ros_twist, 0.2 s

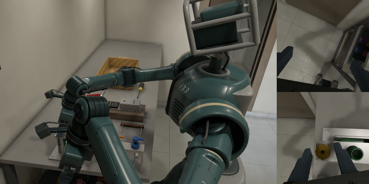R 570 21 157, 35 9 -93, 26 -97 0, 42. L 420 331 274, 37 7 -93, 19 -98 0, 109. Base. Camera 208 733 748, 8 -88 -47, -99 -12 6

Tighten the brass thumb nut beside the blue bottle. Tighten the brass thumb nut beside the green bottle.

right_twist: {linear: {x: 0.001, y: -0.039, z: 0.108}, angular: {x: -0.03, y: 0.06, z: 0.00}}
right_gripper: {position: 0.042}
left_twist: {linear: {x: 0.065, y: -0.130, z: -0.029}, angular: {x: -0.02, y: 0.17, z: -0.22}}
left_gripper: {position: 0.072}
cmd_vel: {linear: {x: 0.000, y: 0.000}, angular: {z: 0.00}}
